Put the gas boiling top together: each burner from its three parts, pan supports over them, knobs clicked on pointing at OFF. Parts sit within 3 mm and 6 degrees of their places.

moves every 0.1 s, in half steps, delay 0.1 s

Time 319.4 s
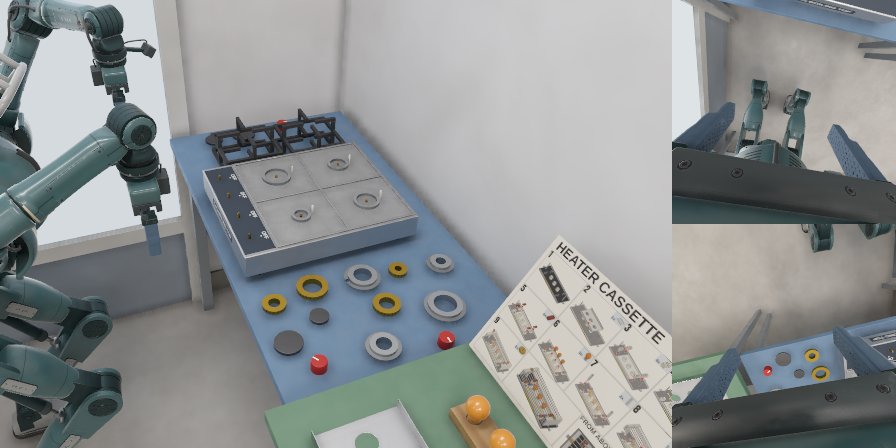C539 R426682461500600500461500592110e372658418 L388679557500600501538501407110e329640602

hold
R500496500 L500496500
R500482500e500482500 L500482500e500482500
R500466500e500464500 L500466500e500464500
R500452500e500454500 L500452500e500454500
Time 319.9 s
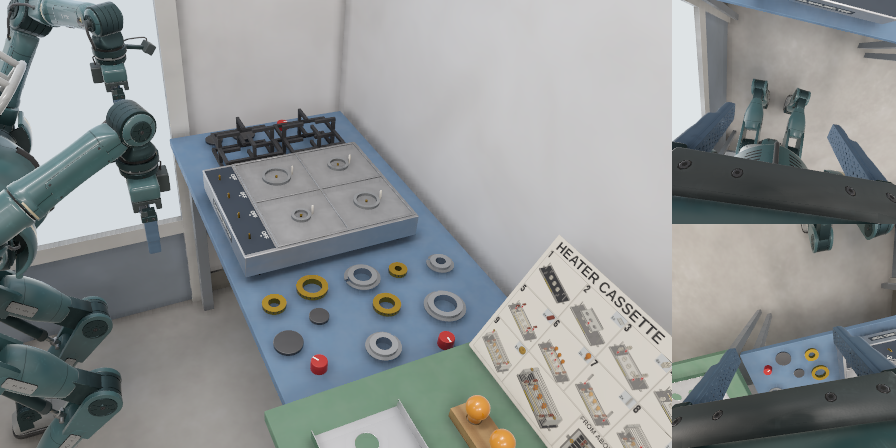C539 R426679461500600500461500592110e372657419 L388676557499600501537501407110e329639602

R500446500e499452504 L500446500e500456497
R500450500e500454503 L500450500e501458498
R500456500e500458500 L500456500e500458500
R500458500e500458500 L500458500e500458500
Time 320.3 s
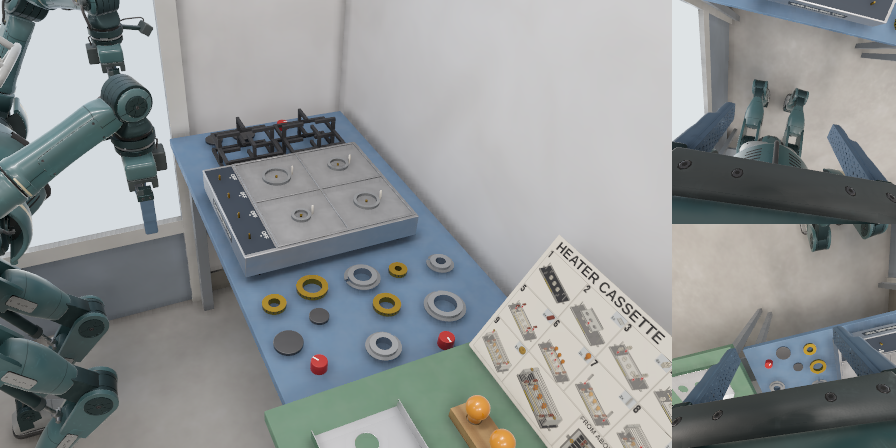C539 R425668461500600500461500592110e372647419 L388665557500600501537501407110e329629602

R500460500e500458500 L500458500e500458500
R500462500e500460497 L500462500e499458502
R500470500e500464494 L500472500e499458504
Re500478494 L500486500e499474504
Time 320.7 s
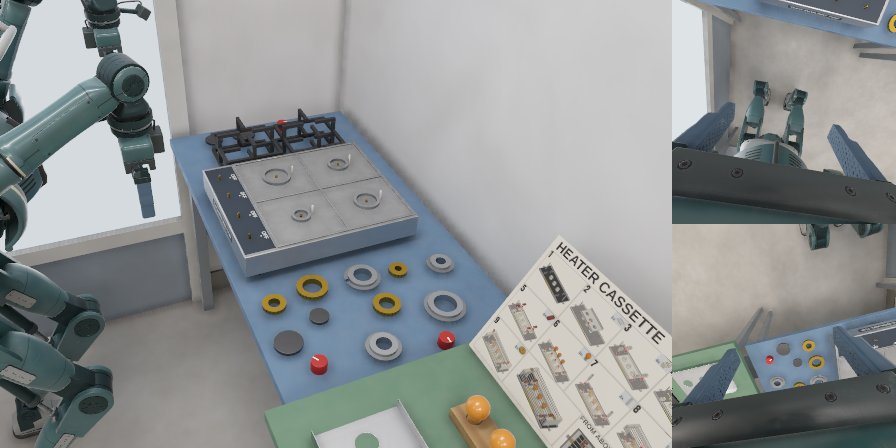C539 R425660461500600500461500592110e372638419 L388657556500600501537501407110e329620602

hold
R500500500
hold
hold
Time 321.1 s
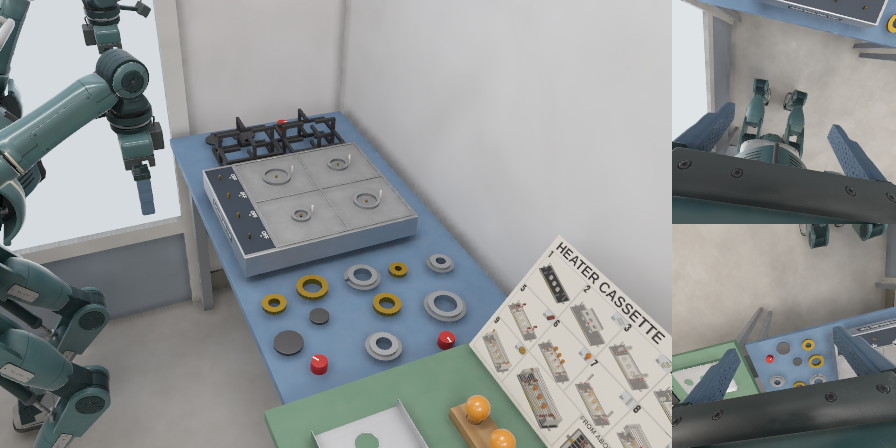C539 R426659461500600500462500592110e372635418 L388656557499600501538501407110e329617602

hold
R501502496500502500500
R507504485501508498500
R516510466503516497500
R522518446505524494500e488524474
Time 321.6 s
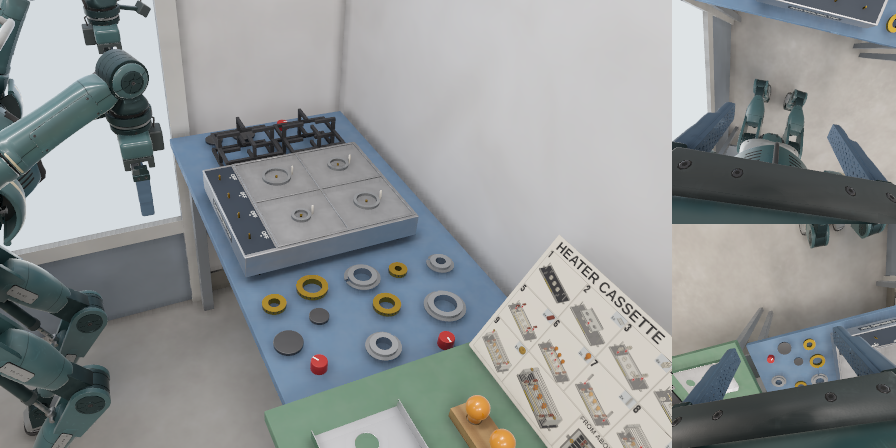C539 R426659460501600500464500593110e372636418 L388656557500600501537501407110e329617602

R528528430506530492500e483532465
R531540416505538491500e484542460
R535554406506544492500e486554457
R537570400507546495500e488564458
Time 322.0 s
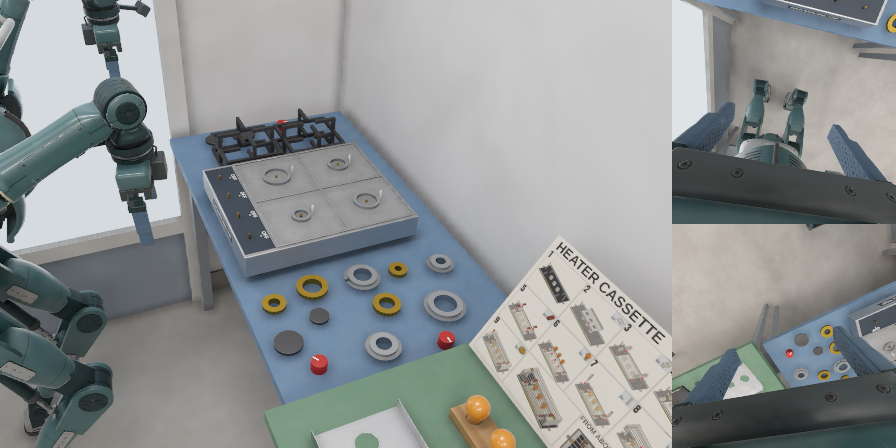C539 R432665446506600504485497599110e369642411 L388656556500600501537501407110e329617602

R537586400505546497500e494572461
R538602409504546498500e498580465
R537616422504544498500e505586470
R540626440503540500500e512588479
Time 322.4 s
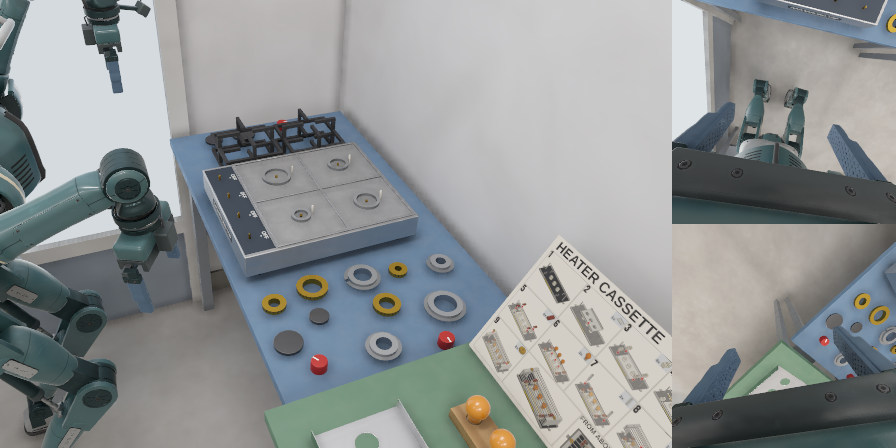C539 R440682426510599506518492598110e368658402 L388656556500600501537501407110e329617602

R541630461499534502500e520590488
R544630482496528502500e533584499
R547622503494522500500
R547612522492518501500e542572515
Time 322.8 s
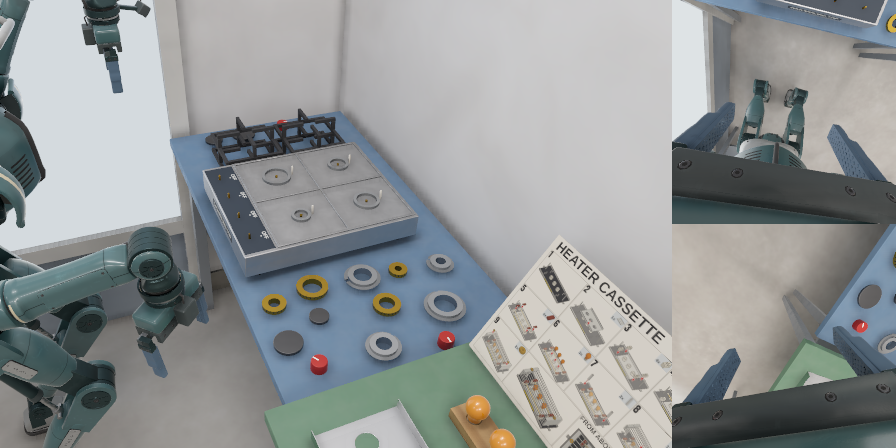C539 R448709416511599504542491590110e372676400 L388656556500600501537501407110e329617602

R547598534490512499500e544564522
R548582543491506498500e543550526
R544564545491504495500e538540527
R538550545490502494500e533530526
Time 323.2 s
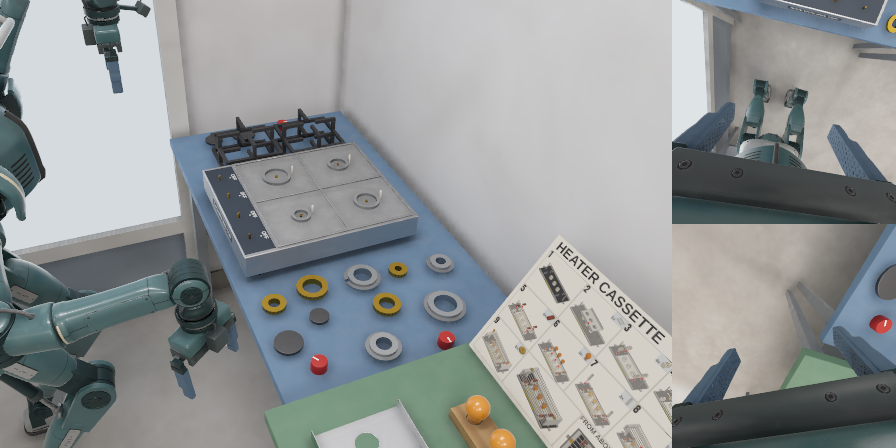C539 R459730423511599498551496586110e381689404 L388656557500600501538501407110e329617602

R532536540491500495500e528522523
R524524533494498495500e521514518
R516516521495498496500e514508512
R508508512
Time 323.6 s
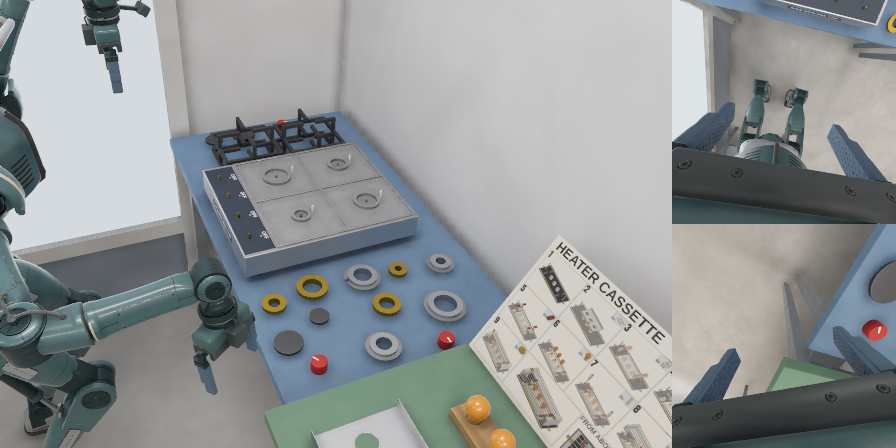C539 R466739431515599492551500586110e388695409 L388656557500600501537501407110e329617602

hold
hold
hold
B501499501
B504496506
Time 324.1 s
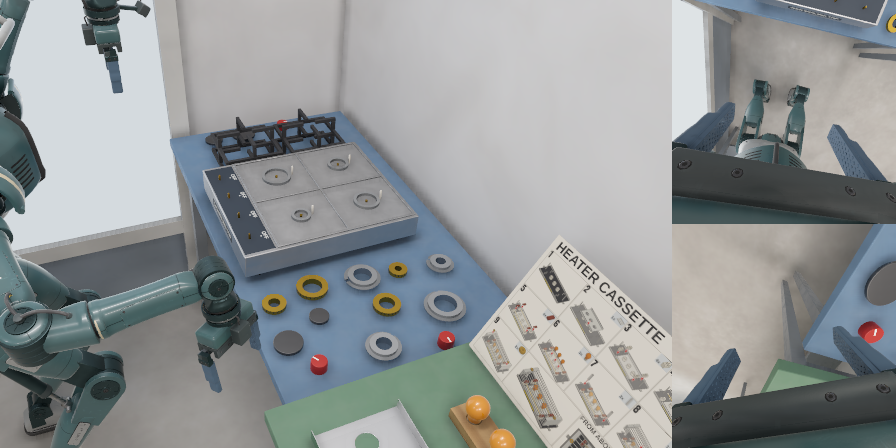C539 R467740433516598491551500586110e389695410 L388656557500600501537501407110e329617602

B508491514
B512486523
B517481530
B521477536
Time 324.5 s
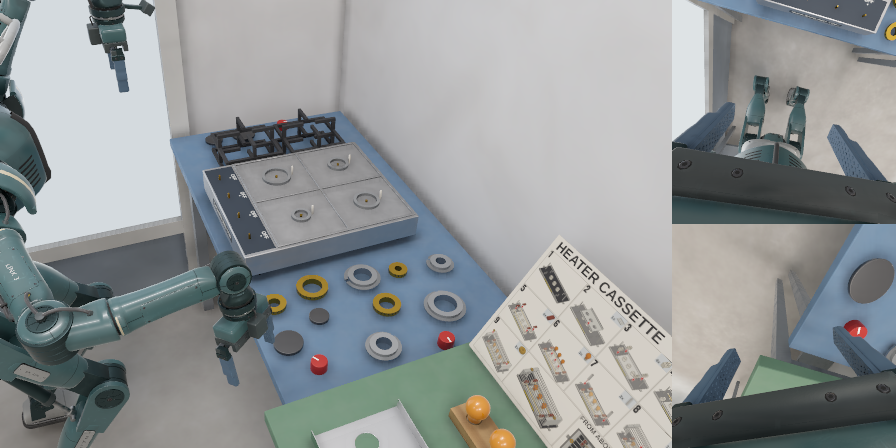C539 R476740438516598491547500588110e397695411 L391656558500600501542501409110e330617601

B525473542
B528470548
B531467552
B532466555
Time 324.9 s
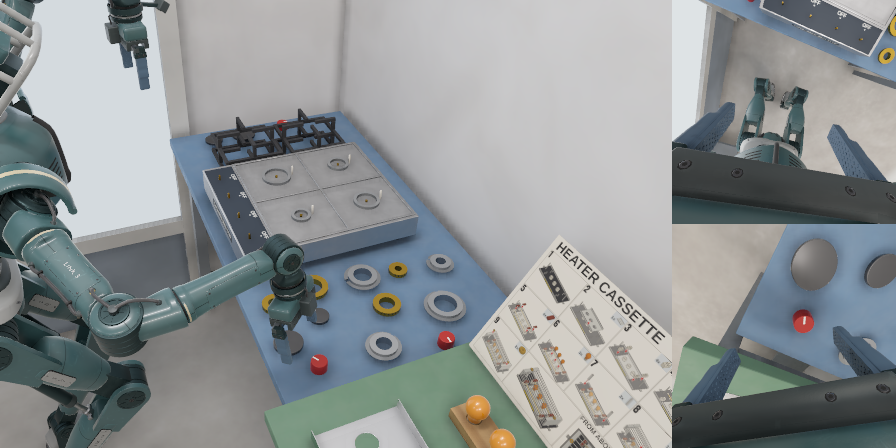C539 R499740454517598493535500594110e423695417 L400656562500600501553501415110e334617597

B534465558
B535464559
B535464559
B534464558
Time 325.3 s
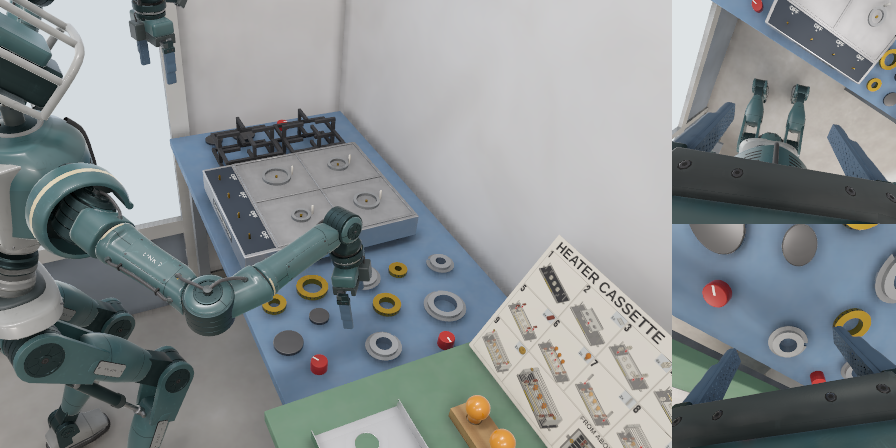C539 R527740479518598496519500598110e457695430 L411656569499600501567501426110e339617592

B532466555
B530468552
B528471548
B525474542
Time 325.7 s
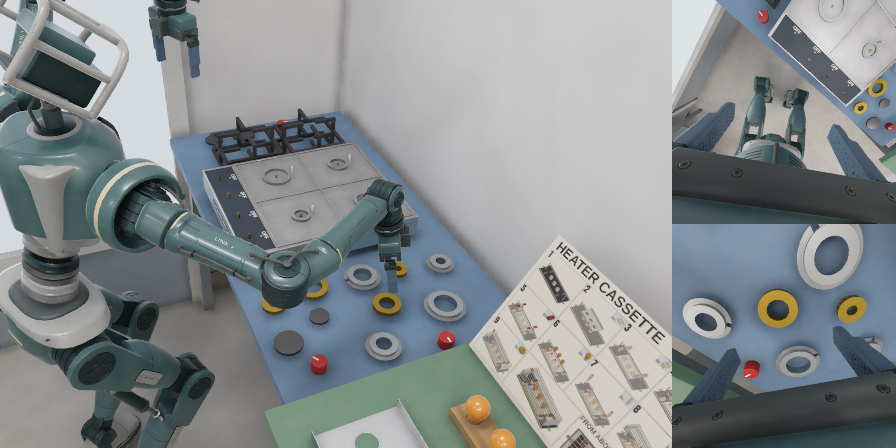C539 R549740507518598499503500600110e488695448 L420656577499600500578501437110e346617589

B521477536
B516481529
B512486522
B508491514
